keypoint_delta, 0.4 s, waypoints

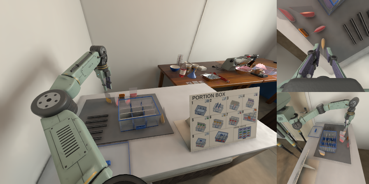R -229 379 565, 1 100 -1, -52 0 -86, 20. Base. Camera 542, 0 60 80, 100 0 0

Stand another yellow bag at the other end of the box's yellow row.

R485522508499500501496500503 B500500500
